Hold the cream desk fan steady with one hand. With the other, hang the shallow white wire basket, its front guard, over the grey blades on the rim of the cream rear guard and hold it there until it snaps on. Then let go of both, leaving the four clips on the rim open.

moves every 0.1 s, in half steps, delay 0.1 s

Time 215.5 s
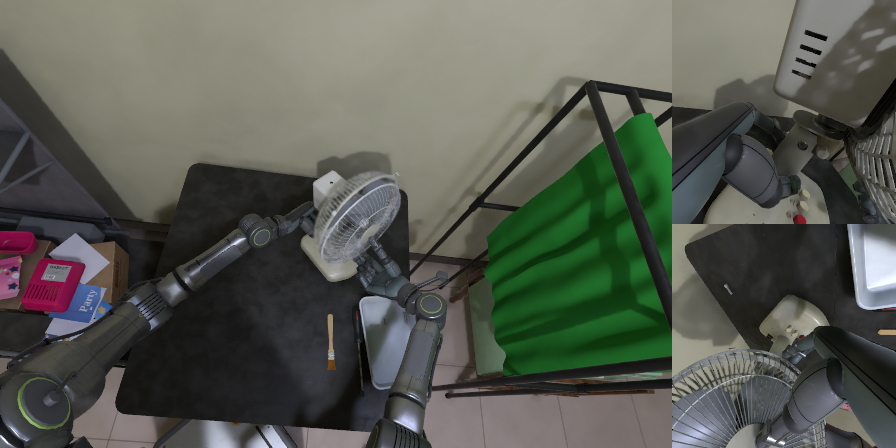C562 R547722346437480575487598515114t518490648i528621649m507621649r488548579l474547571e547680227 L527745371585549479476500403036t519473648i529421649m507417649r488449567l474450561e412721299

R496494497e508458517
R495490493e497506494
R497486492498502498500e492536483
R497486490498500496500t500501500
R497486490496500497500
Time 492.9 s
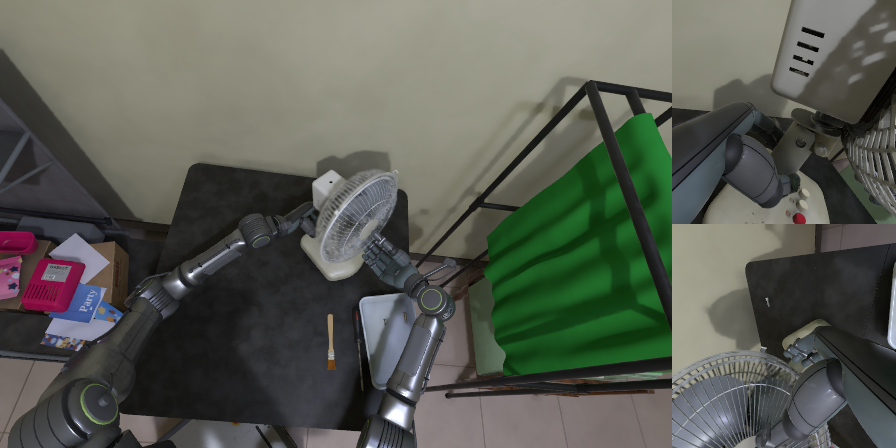C562 R553719353429487570515593533114t518491647i525624648m505625649r485625644l467623622e549712228 L527745371585549480476502403035t519470647i529420650m508416649r488449567l474450561e407748311

R497506494484504520500
R493504491481506524500
R488502487481506523500 L500496498
R489496489486504514500
R491492493491502505500t501500500
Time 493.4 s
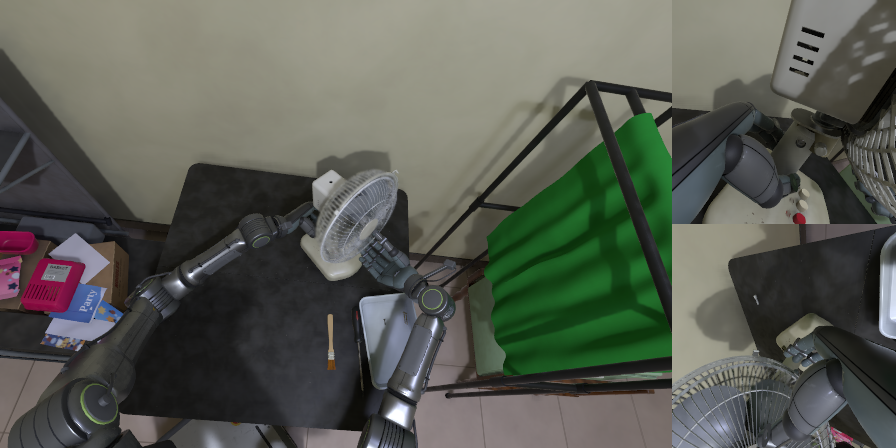C562 R552720352433486573505597524114t517491647i525624648m505625649r485625644l467623622e549711228 L527745371585549480476502403035t519470647i529420650m508416649r488449567l474450561e407748311

hold
Rt502500500
hold
Rt501504502i500496501m500496500r500496500l500497502
Rt501503501i500498501m500498500r500498500l500499501
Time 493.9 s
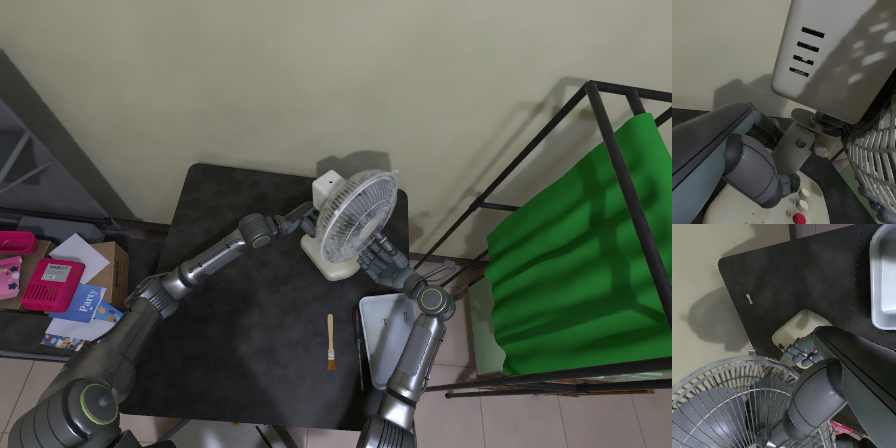C562 R552720351434487574503598520114t518492647i525624648m505625649r485625644l467623622e549711228 L527745371585549480476502403035t519470647i529420650m508416649r488449567l474450561e407748311

Rm500498500
Rt501502500
hold
hold
hold
hold
hold
hold
hold
hold
Li496521493m499524491
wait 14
Rt500501500
Lt506458483i498520494
hold
hold
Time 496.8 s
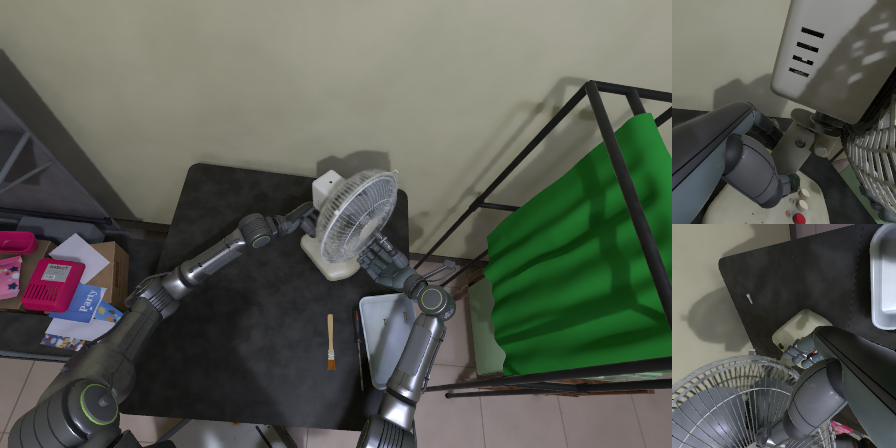C562 R552720351434487574503598520112t518493647i525622649m505622649r485623644l467620624e549711228 L527745371585549480476501403035t519470647i528420650m508416649r488449567l474450561e407748311

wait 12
Rt499501500
hold
hold
hold
hold
hold
hold
Rt499504502i500497500m500497500r500497500l500499500
hold
Ri500499500m500499500r500498500l500499501
Rt500502501i500498500m500498500r500497500
Rt500505501
hold
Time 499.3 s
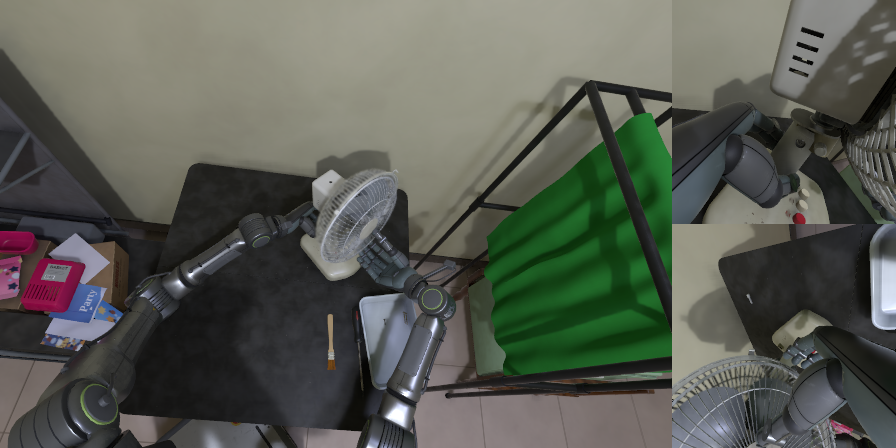C562 R552720351434487574502598520109t518493648i525619649m505620649r485620644l467617625e549711228 L527745371585549480476501403035t519470647i528420650m508416649r488449567l474450561e407748311

hold
Rt500500499
hold
hold
hold
Rt499502501
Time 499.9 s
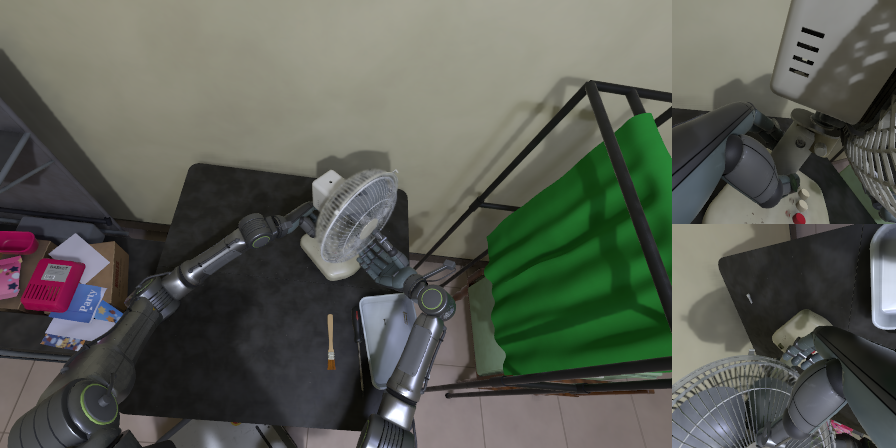C562 R552720351434487574503598520108t518492647i525617649m505618649r485618644l467618625e549711228 L527745371585549480476501403035t519470647i528420650m508416649r488449567l474450561e407748311

R496496497
hold
Rt499503501
hold
R498496496t499499500i500504500m500503500r500503500l500502499
R499496494t499495499i500505500m500506500r500507500l500505497
R501496492t499494498i500506499m500506500
R499494490t499494498
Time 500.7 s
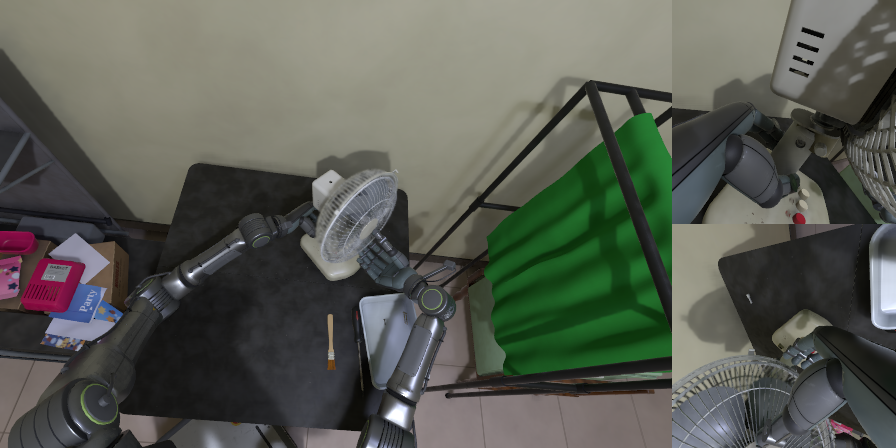C562 R552720351434487574502598520112t518491648i525621649m505621649r485621644l467620624e549712228 L527745371585549480476501403035t519470647i528420650m508416649r488449567l474450561e407748311

R497494488498500502500t500497499l500501500
R490494487495502507500t500499500l500499501
R486494488491502511500t501501501l500500501
R482492486492502513500
R480492486490502515500
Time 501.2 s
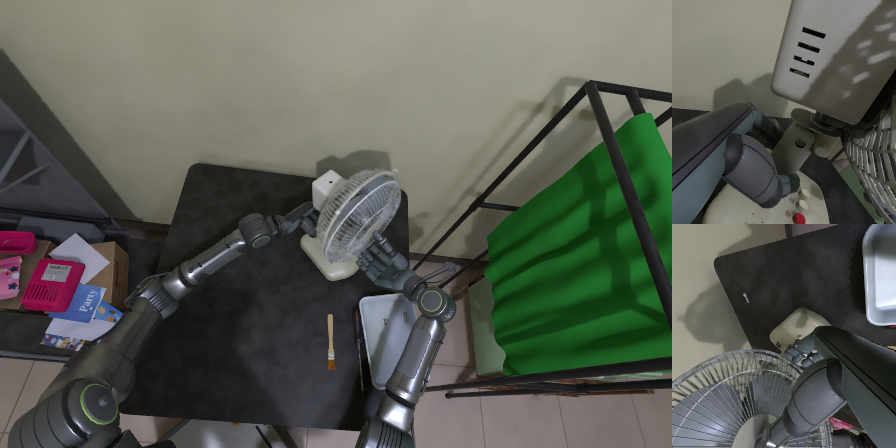C562 R551719350435487575500599517114t517486646i525624648m505624649r485625644l467623623e549713227 L527745371585549480476501403035t519470647i528420650m508416649r488449567l474450561e407748311

R480492484490502515500
R480492484490502515500
R478492485490502515500
R480492488492502513500
R483488494493502509500
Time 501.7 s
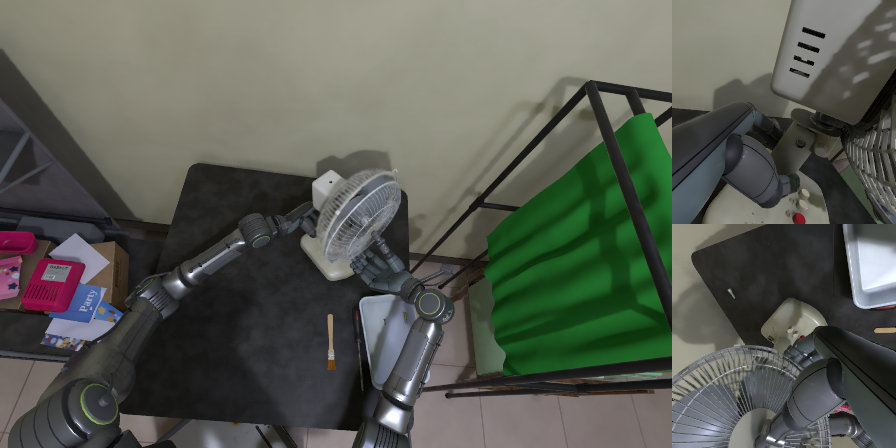C562 R548718347438486577491599510114t519487647i525624648m505625649r485625644l467622623e547716226 L527745371585549480476501403035t519470647i528420650m508416649r488449567l474450561e407748311

R488486499496500502500t499501500m499499501
R490486501
hold
R492492501500500500500
R492494501500500500500
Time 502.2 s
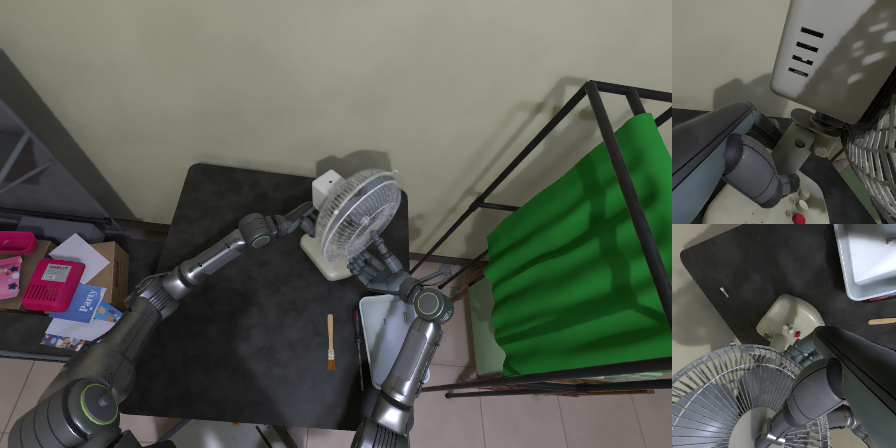C562 R547717347439488578488599506114t518487647i525624648m505626649r485625644l467622623e547716227 L527745371585549479476501403035t519470647i528420650m508416649r488449567l474450561e407747311

Rt500502501r500497500l500499500
Rt500506502i500498501m500498500r500494500l500497502
hold
hold
Rt500506502i500498501m500497501
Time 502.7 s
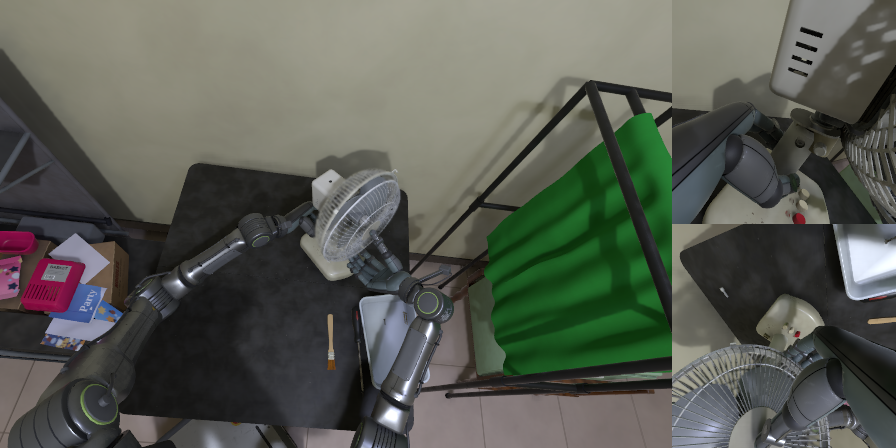C562 R546717347439488578488599506114t518488647i525624649m505626649r485620644l467618625e546716227 L527745371585549479476501403035t519470647i528420650m508415649r488449567l474450561e407747311

hold
hold
hold
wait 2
R498498498t500503501m500498500
R502502498t500501500i500501500m500499500r500502500l500502499
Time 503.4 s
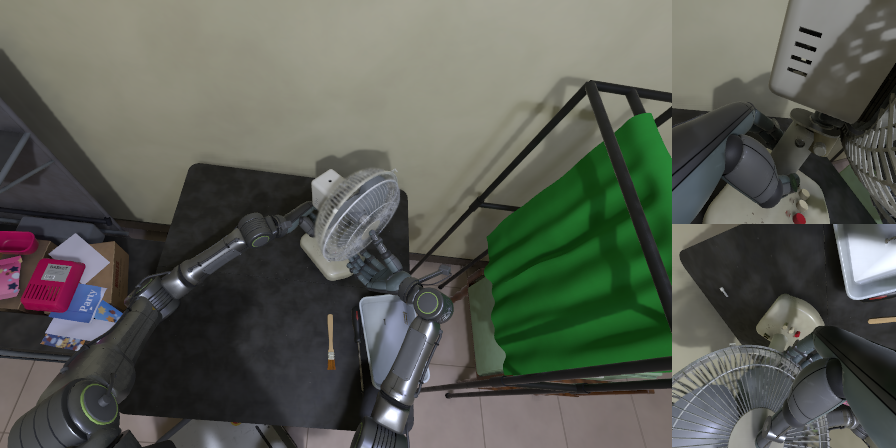C562 R546717347439488578488599506114t518490648i525622649m505625649r485619644l467618625e546716227 L527745372585549479476501403035t519470647i528420650m508415649r488449567l474450561e407747311

R506508497t500498500i500502500r500505500l500504498
R508512497500500500500t500498499i500502499m500501500r500506500l500504498
R506518497495500505500t501498499
R502518498489502511500t501499500m500501500
R495514495486504516500
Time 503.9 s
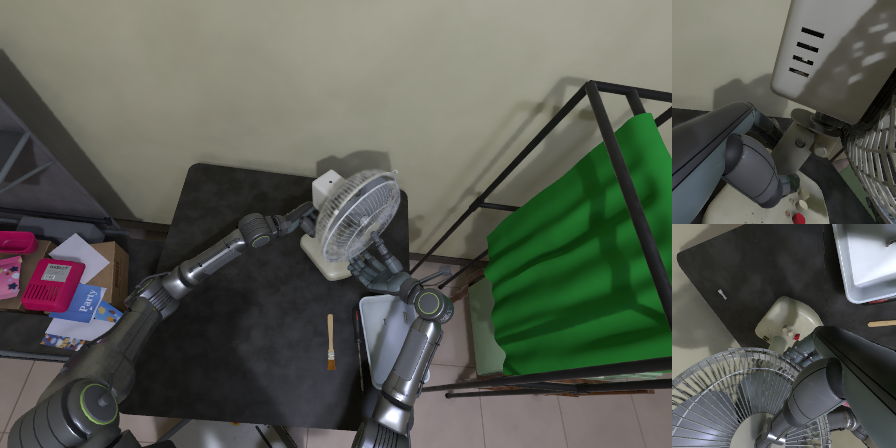C562 R547720347439488578487599505114t518487646i525620650m505625649r485625644l467622623e547716227 L527745371585549479476501403035t519470647i528420650m508416649r488449567l474450561e407748311

R489506491486504518500
R487500490488504516500
R487494492489502511500t500501500
R491492495493502507500
R494490497
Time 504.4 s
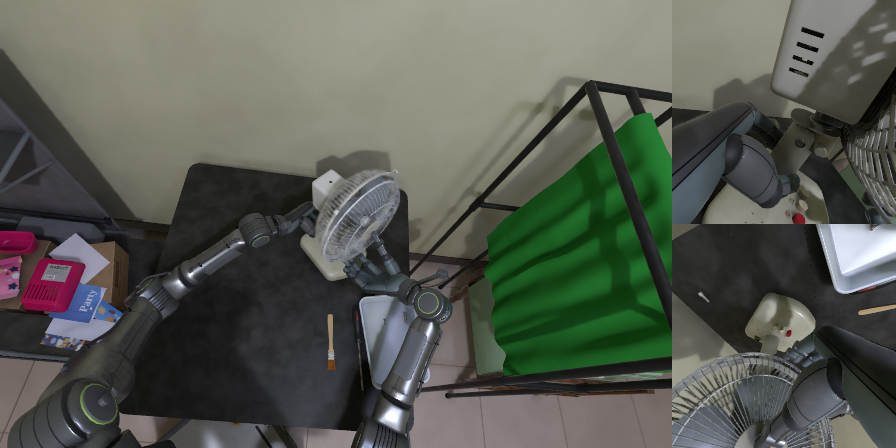C562 R546721346442489581477597496114t518486646i525619650m505625649r485625644l467622623e547716227 L527745371585549479476501403035t519470647i528420650m508416649r488449567l474450561e407748311

Rt499502501
hold
Ri500505498
R498496498t499503501i500503499m500498500r500498500l500499501
Rt500505501i500501499m500499500
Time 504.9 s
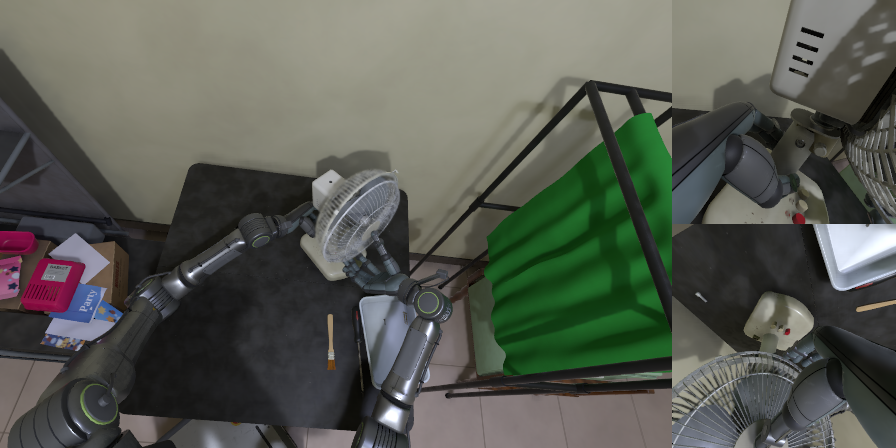C562 R546720346443489581475597495114t518487647i525620650m505625649r485625644l467622623e547715227 L527745371585549479476501403035t519470647i528420650m508416649r488449567l474450561e407747311

Rt500506502m500499500r500495500l500497501
hold
Rt500507502i500500499m500498500r500496500l500498501
Rl500499501
hold
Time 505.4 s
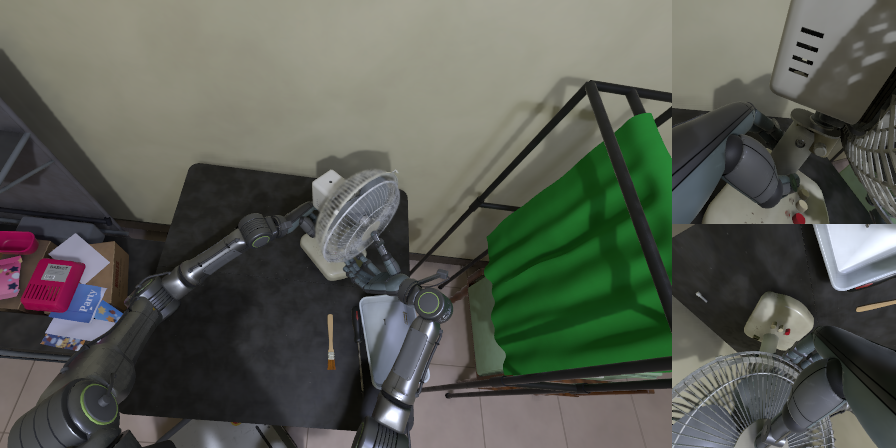C562 R546720346443489581476597495113t518489648i525616651m505623649r485619644l467619624e547715227 L527745371585549479476501403035t519470647i528420650m508415649r488449567l474450561e407747311

Rr500498500l500498501
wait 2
R496500497t500504501i500504499
R498504496t500502500i500506498m500501500r500503501l500502499
R497508494t500498500i500508498m500502500r500507500l500505498
R498510496t500497499r500507500l500505497
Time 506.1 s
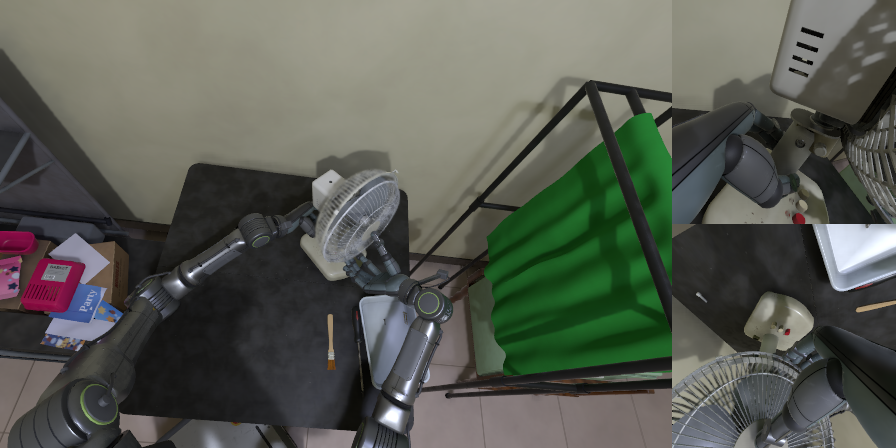C562 R546720346443489581476597495112t518490648i525617651m505622649r485618645l467617625e547716227 L527745371585549479476501403035t519470647i528420650m508415649r488449567l474450561e407747311

R496506497i500507498l500504498
Rm500501500
R496498498
R496496500t499502501
hold
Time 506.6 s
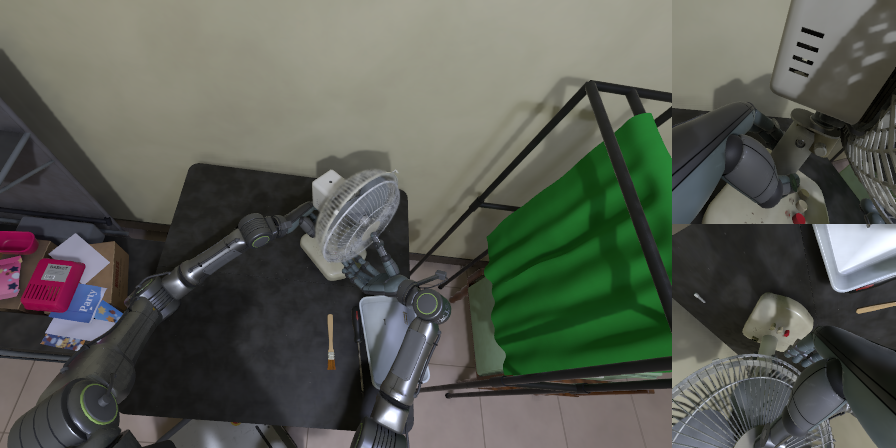C562 R546722346442489581476597495114t519485646i525624648m505625649r485625645l467623622e546716227 L527745371585549479476501403035t519470647i528420650m508416649r488449567l474450561e407748311

Rt499503501
Rt499503501
R498496498500500500500t499503501
Rt499503501
Rt499504501
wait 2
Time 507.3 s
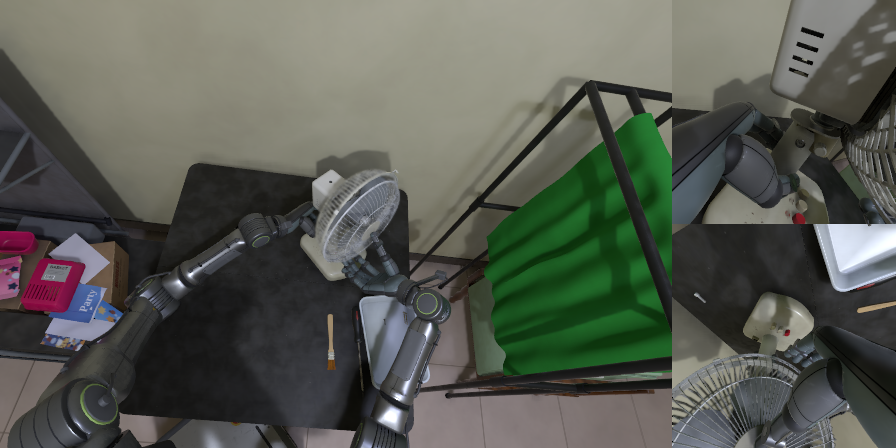C562 R546722346443489581475597496114t518486647i525625648m505625649r485625645l467623622e546716227 L527745371585549479476501403035t519470647i528420650m508416649r488449567l474450561e407747311

R496500500502498502500t500504501
R494500501507498505500
R492502503511498509500
R492500503511500511500
R492498503509502509500t500505501
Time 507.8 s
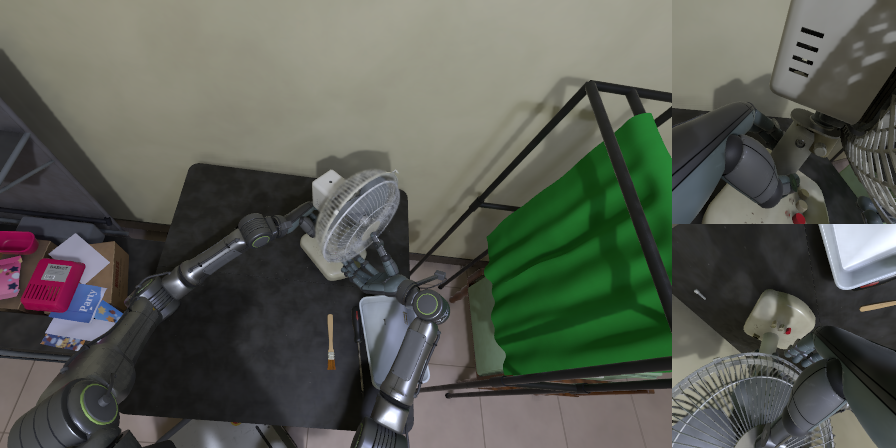C562 R545722346442485580472596499114t518486646i525625648m505625649r485625645l467623622e546716226 L527745371585549479476501403035t519470647i528420650m508415649r488449567l474450561e407747311

R494494503
hold
hold
Rt500505501
Rt500507502i500497501m500498500r500498500l500498501
hold
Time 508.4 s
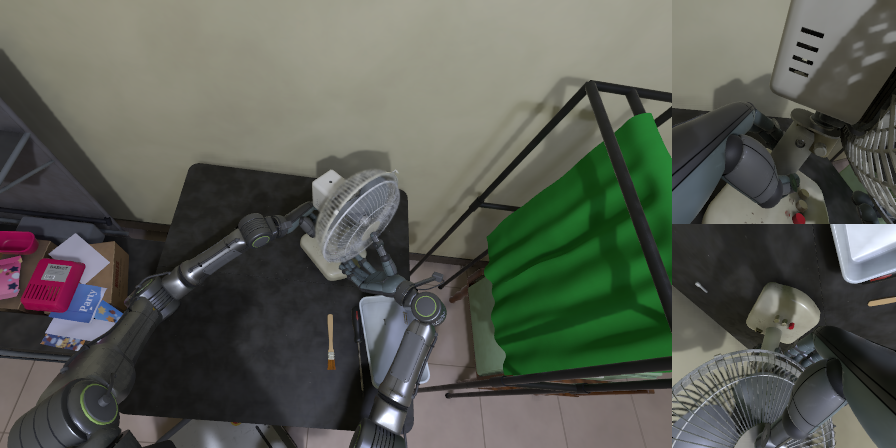C562 R544721347444479580468595503114t518488647i525625648m505625649r485625645l467623622e546718226 L527745371585549479476501403035t519470647i528420650m508415649r488449567l474450561e407747311

Rt500506502i500499500l500499500
Rt500504501i500497500m500496500r500497500l500498501
Rt500509502i500498501m500499500r500494500l500497502
Rm500499500l500496502
Rt500510502i500498501l500497502
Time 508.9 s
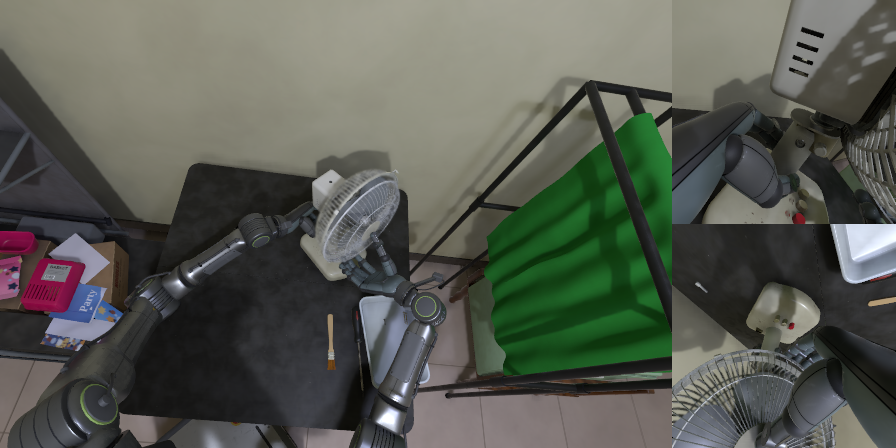C562 R545721347444479580468595503114t518488647i525622649m505622649r485619644l467619624e546718226 L527745371585549479476501403035t519470647i528420650m508415649r488449567l474450561e407747311

Rm500499500r500499500
Rr500498500
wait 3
R498494498
R500494496498498496500
R502492496495498495500
R502490496493498495500
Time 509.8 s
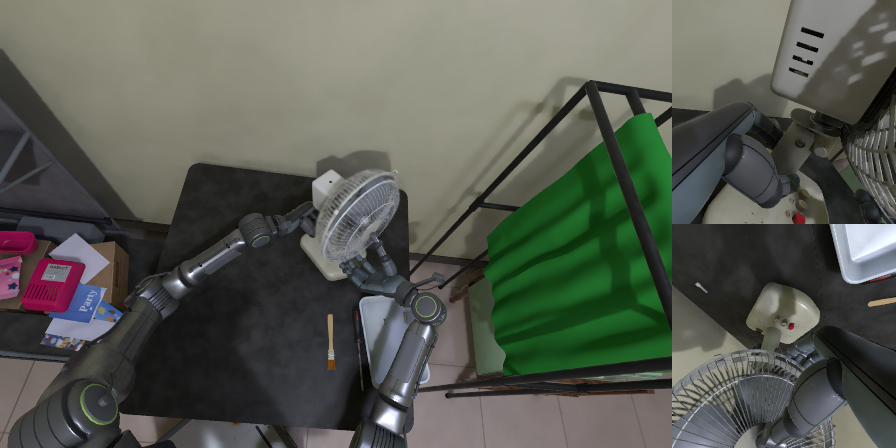C562 R545721347444479580469595503113t518490647i525621649m505622649r485619644l467617626e546718226 L527745371585549479476501403035t519470647i528420650m508416649r488449567l474450561e407747311

R502488496
R502488496495500495500
R502488496
R502486498498500496500
R500486498
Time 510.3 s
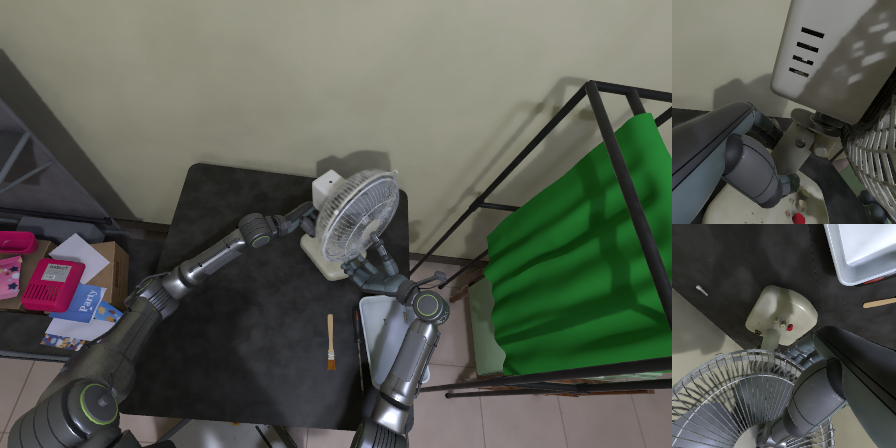C562 R545720347443483580471596500112t518491648i525622649m505622649r485619644l467617626e546717226 L527745371585549479476501403035t519470647i528420650m508416649r488449567l474450561e407748311

hold
R498488500
R498488500
R498488500
R498488498
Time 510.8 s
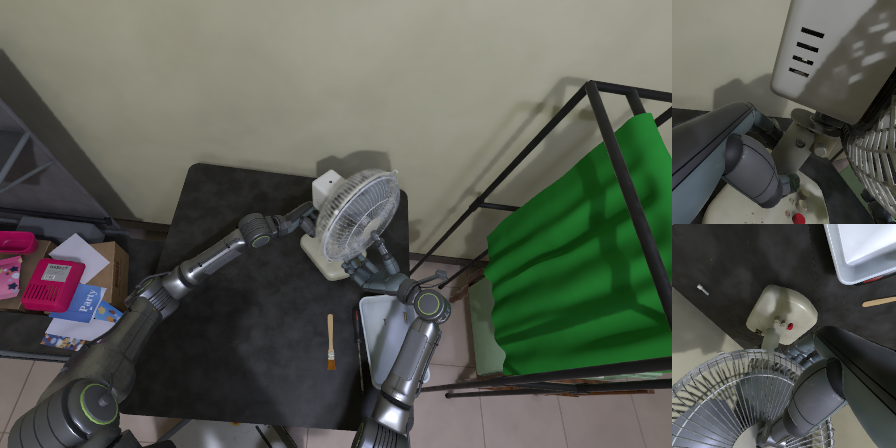C562 R545719347443483581471596500112t518492648i525622649m505622649r485619644l467617626e547716227 L527745371585549479476501403035t519470647i528420650m508416649r488449567l474450561e407747311

R498488498
R498488498
R498486498
hold
R498488498 Lt505459483i498521493
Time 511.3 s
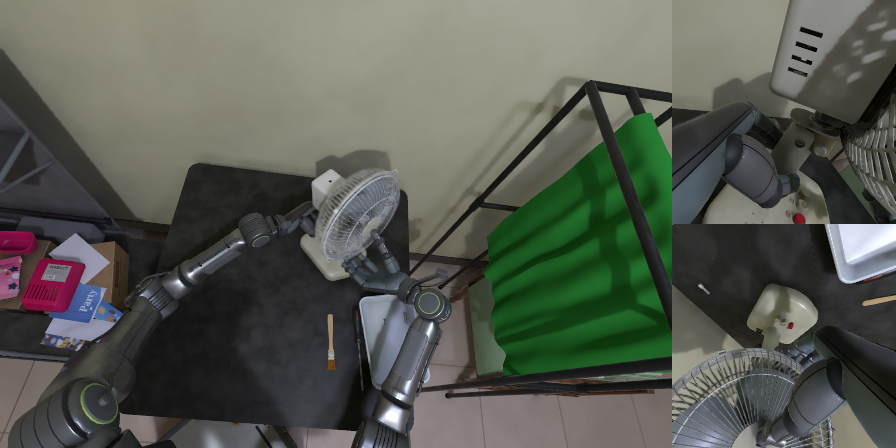C562 R545718347443483581471596500111t518494648i525623649m505623649r485620644l467617626e547715227 L527745372585549479476501403035t519470647i528420650m508415649r488449567l474450561e407747311

hold
hold
hold
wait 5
R500500496
R500504496
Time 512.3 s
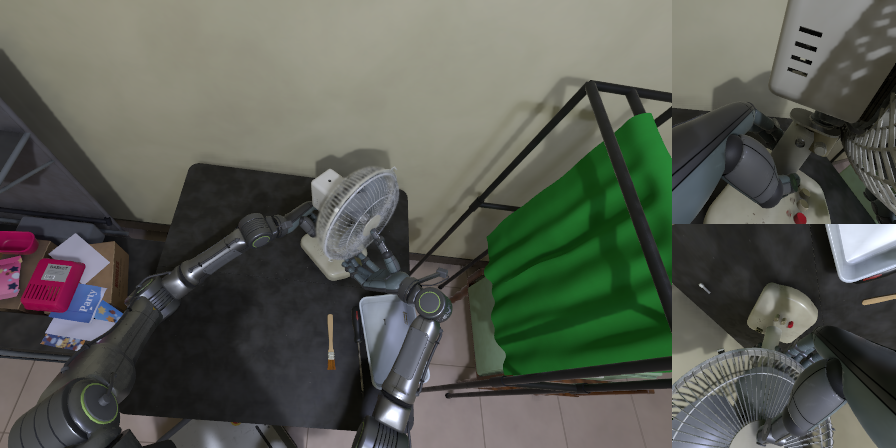C562 R545717347443484580472596499110t519495648i525623649m505623649r485620644l467617626e547715227 L527745372585549480476501403035t519470647i529420649m508416649r488449567l474450561e407747311

R500508496
R500510496
R500510496502500500500
R498506498502500502500
R496504498502500502500
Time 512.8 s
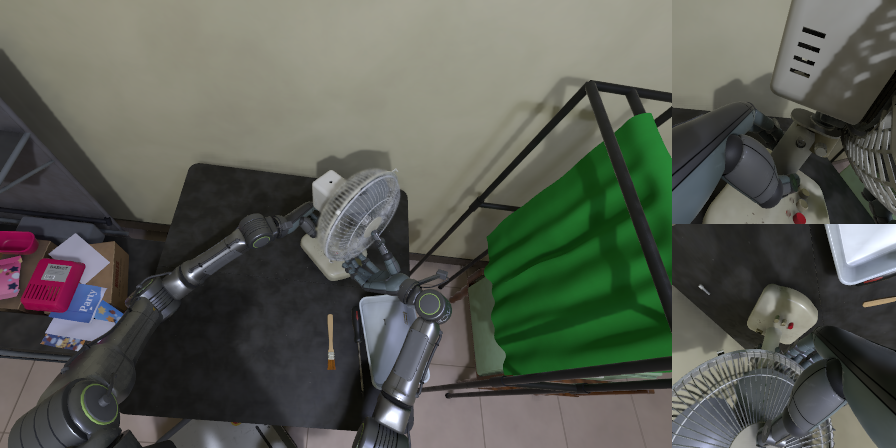C562 R546719347443482580471596500110t518493648i525621649m505622649r485618644l467617626e547716227 L527745371585549480476501403035t519470647i529420649m508416649r488449567l474450561e407748311

R496502498502500502500
R496500498 L500496496
R496496498
R496494498r500498501
R496492498
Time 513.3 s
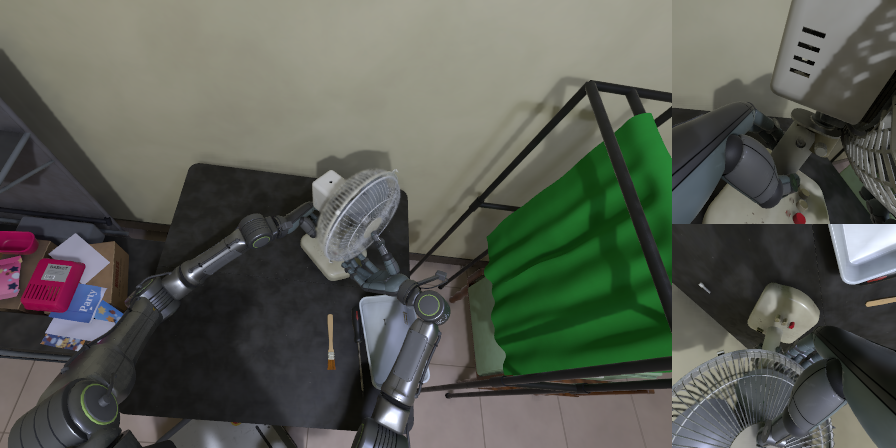C562 R546719347443480580470595502110t518493648i525621649m505621649r485618644l467617626e547716226 L527745371585549480476501403035t519470647i529420649m508416649r488449567l474450561e407748311

R496492498
R496492498r500499500 L500496496
R496492498
R496492498
R496490498498498498500
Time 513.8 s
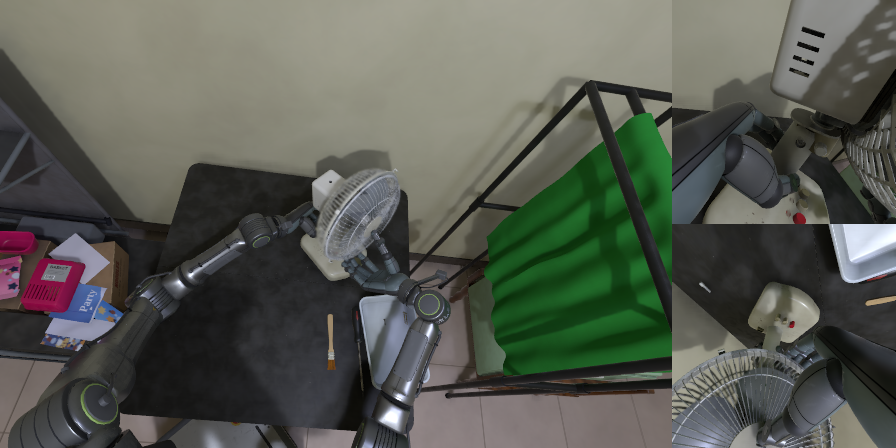C562 R545718347443481580470595502110t518494648i525622649m505621649r485619644l467617626e547716227 L527745371585549480476501403035t519470647i529420649m508416649r488449567l474450561e407748311

hold
R498490498
R498492498498500498500
hold
hold
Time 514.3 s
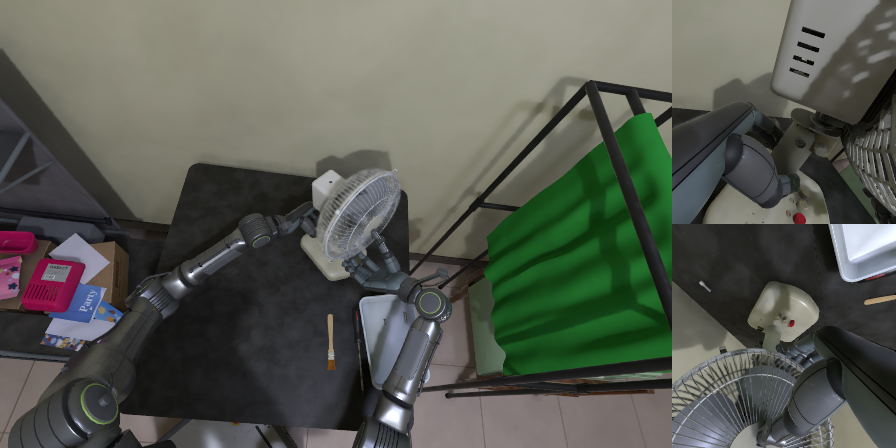C562 R545717347443482580470595501110t518494648i525622649m505622649r485619644l467617626e547715227 L527745371585549480476501403035t519470647i529420649m508416649r488449567l474450561e407748311

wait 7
Rt500504501
Rt500499500i500499500m500501500r500502501l500503499
Rt500495499i500502499m500502500r500505500l500505497
Rt500494499i500503499m500503500r500506500l500506497
Rt500494498
R498498496t500496499
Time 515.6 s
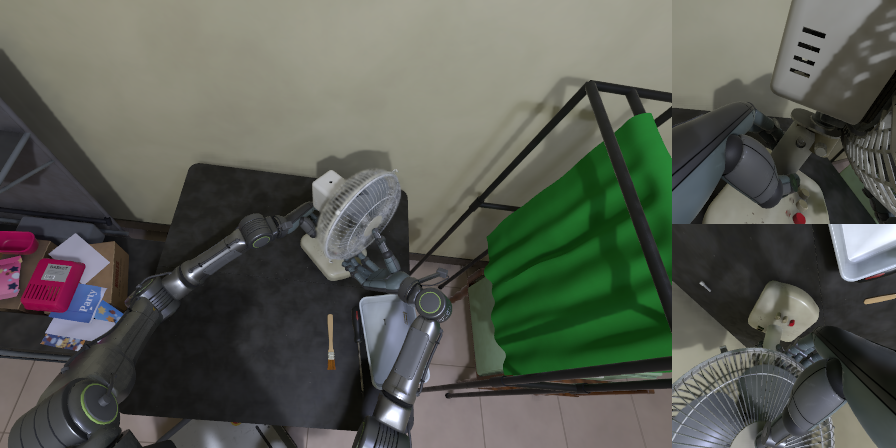C562 R545717348443482580471596501114t518488647i525624648m505624649r485624645l467620624e547715227 L527745371585549480476501403035t519470647i529420649m508416649r488449567l474450561e407748311

hold
Rt500499500
Rt500502500
hold
Rt500501500
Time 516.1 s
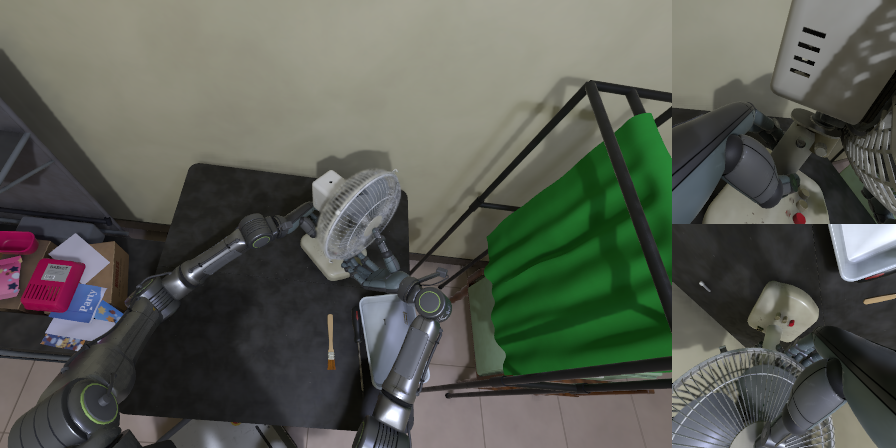C562 R545717348443482580471596500114t518486647i525625648m505625649r485625644l467623623e547715227 L527745371585549480476501403035t519470647i529420649m508416649r488449567l474450561e407748311

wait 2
R501498494
R503500492
R505500489
R506500487
R506500487
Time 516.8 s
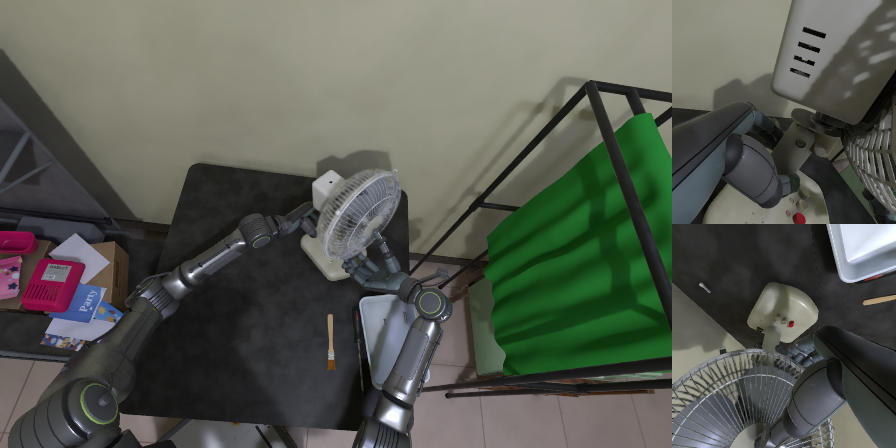C562 R546718347443483580471596500114t518487646i525625648m505625649r485625644l467623623e547715227 L527745371585549480476501403035t519470647i529420649m508416649r488449567l474450561e407748311

R506500487
R503500492
hold
hold
hold
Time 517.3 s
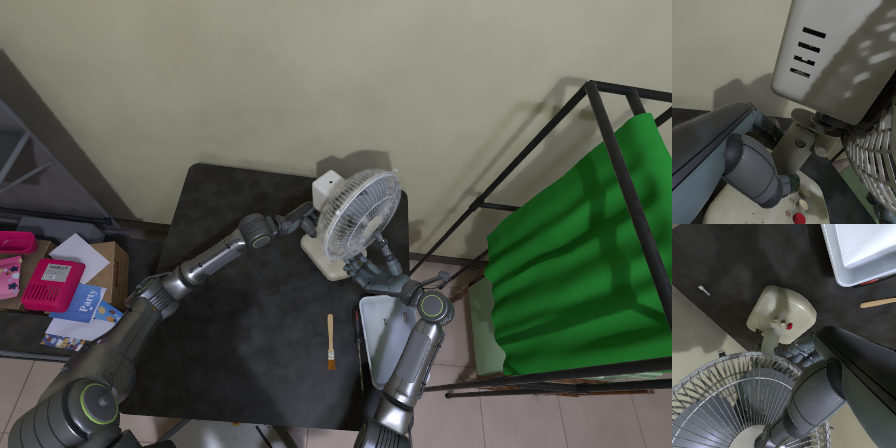C562 R547718346443483580471596500114t518487646i525625648m505625649r485625644l467623623e548716226 L527745371585549480476501403035t519470647i528420650m508416649r488449567l474450561e407748311

hold
hold
hold
hold
hold
hold
hold
hold
hold
hold
hold
hold
hold
hold
hold
hold
hold
hold
hold
hold
hold
hold
hold
hold
hold
hold
hold
hold
hold
hold
hold
hold
Lt505458483i496522493
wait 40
R501496494
R510492481
R520486465
R532478448
R536470435
R537462421
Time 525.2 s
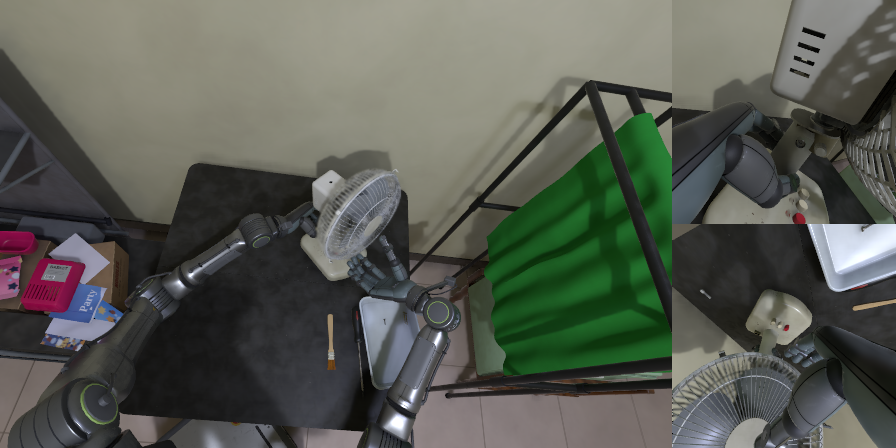C562 R550716341443483580471596500114t518487646i525625648m505625649r485625644l467623623e549718224 L527745371585549480476501403035t519470647i527420650m508416649r488449567l474450561e407748311

R536454413
R533448405
R529444406
R523444409
R520446417
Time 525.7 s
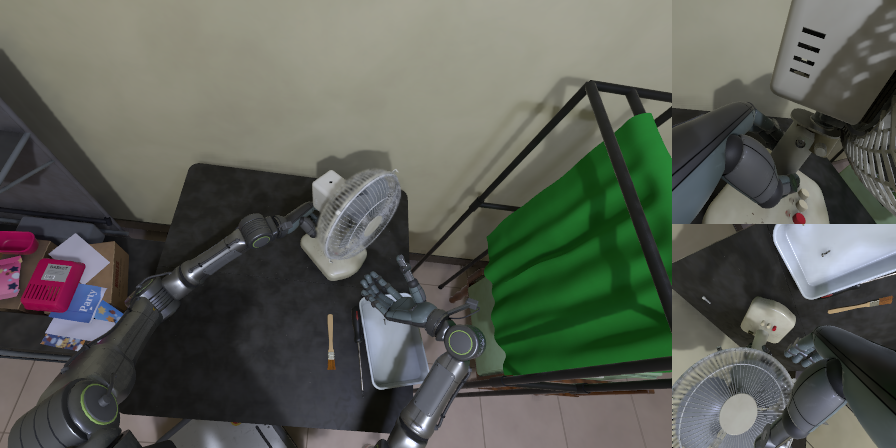C562 R557707324443483581471596500114t518487646i525625648m505625649r485625644l467623623e555725215 L527745371585549480476501403035t519470647i527420650m508416649r488449567l474450561e407748311

R517452427
R515460440
R509474459
hold
hold
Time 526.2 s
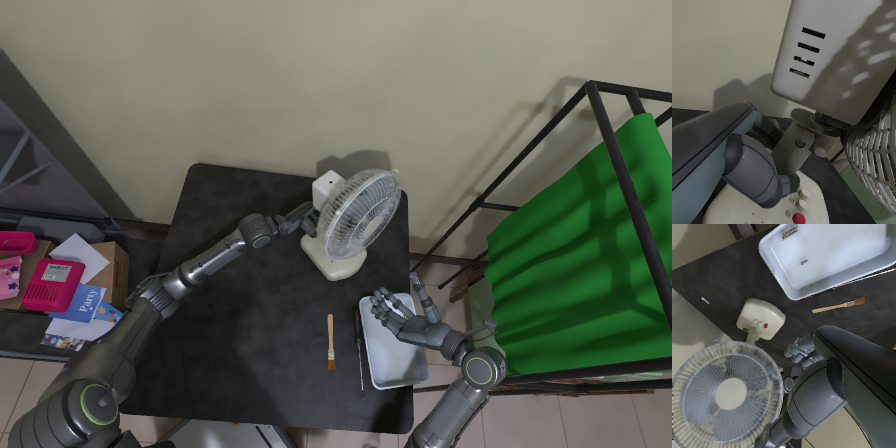C562 R561700312443483581471596500114t518487646i525625648m505625649r485625644l467623623e561728208 L527745371585549480476501403035t519470647i527420650m508416649r488449567l474450561e407748311

R499496494
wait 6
R500494496
R500488496e502488502 L500498498e506494497
R500482496e502480502 Le505490493
R500474498e500472502 Le507484489
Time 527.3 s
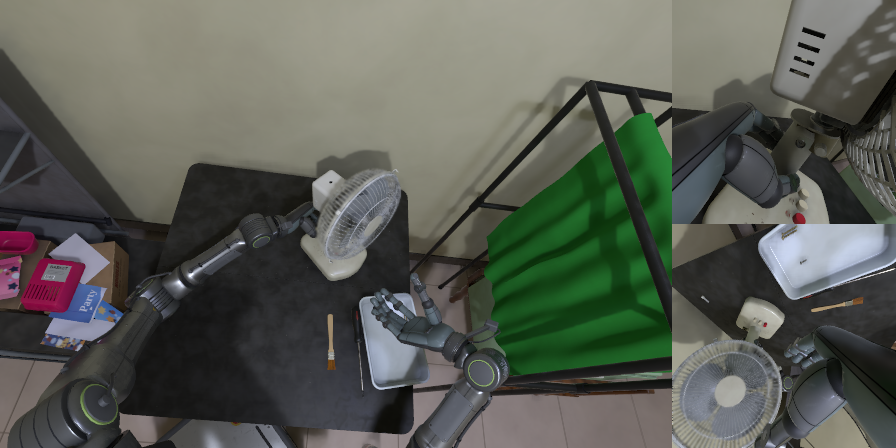C562 R561699311443482580471596500114t518487646i525625648m505625649r485625644l467623623e561728207 L527745371585549480476501403035t519470647i527420650m508416649r488449567l474450561e407748311

R500468498e500466502 Le506480487
R500462498e500460502 Le506476485
R500456496e500454502 L498500496e508472483
R500450496e500450502 Le508468481
R500446496e500446502 Le510464479
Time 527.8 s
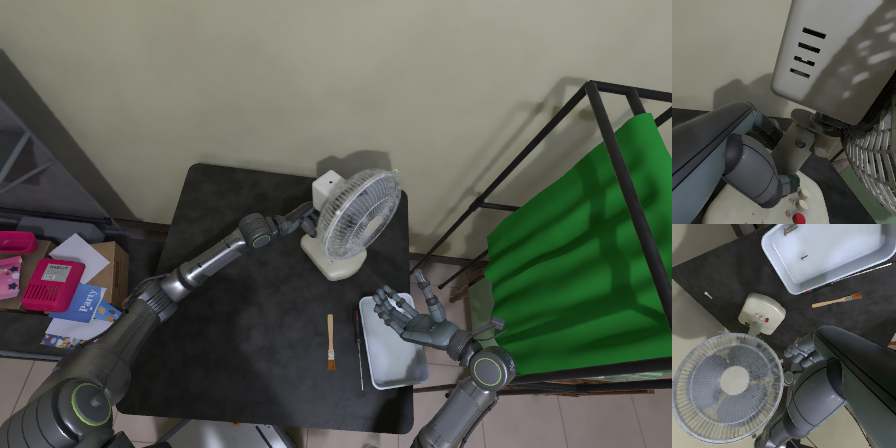C562 R561692312443482580471596500114t518487646i525625648m505625649r485625644l467623623e561721208 L527745371585549480476502403035t519470647i527420650m508416649r488449567l474450561e408744308

R498442496e500442502 Le511462478
R498440496e500440502 Le512460480
R500440496e502440502 Le512458480
R500440498e502440502 Lt504458483i498521493e514458482
R500440498e502440502 L500498496e514456482
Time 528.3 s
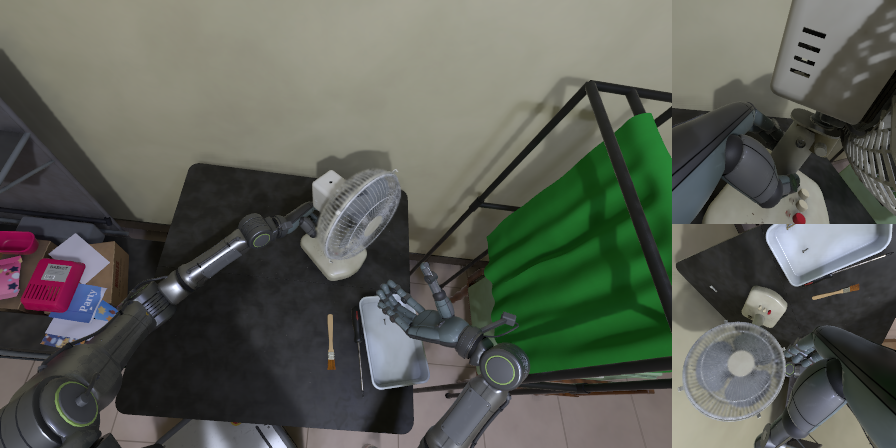C562 R561681311443482580471596500114t518487646i525625648m505625649r485625644l467623623e561711208 L527745371585549480476502403035t519470647i527420650m508416649r488449567l474450561e409736304

R500442498e500440502 Le514456484
R500446496e500444500 Le514456484
R500452496e500450500 Le515460488
R500458496e500456500 Le513464490
R500464496e502462502 Le511470493
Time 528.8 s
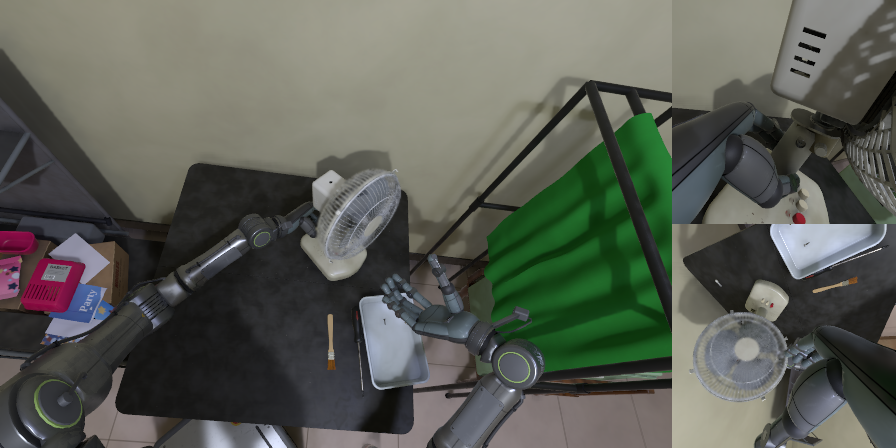C562 R561670312443482580471596500114t518487646i525625648m505625649r485625644l467623623e561700208 L527745371585549480476501403035t519470647i528420650m508416649r488449567l474450561e410728301

R500470496e502468502 Le511476495
R500478496e502476502 L500496498
R500484496
hold
hold
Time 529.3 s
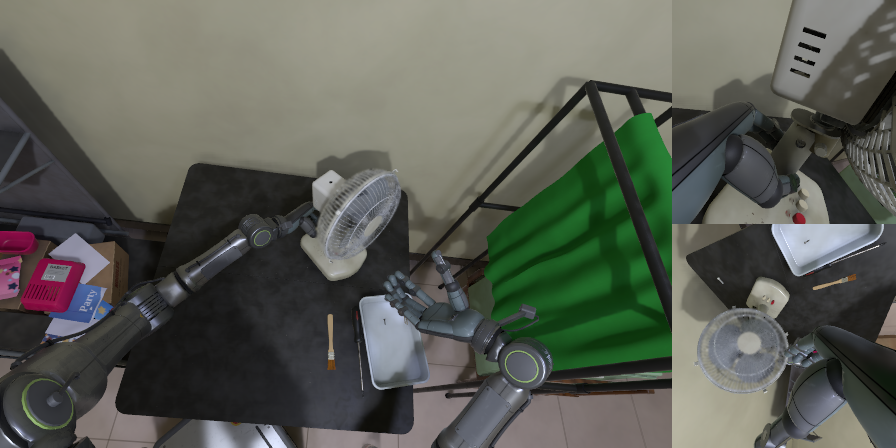C562 R561666311443482580471596500114t518487646i525625648m505625649r485625644l467623623e561694207 L527745371585549480476501403035t519470647i528420650m508416649r488449567l474450561e412723299

R500496498
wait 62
L498496496
L494496497
L488496497
L480496498500498500500
L472496499
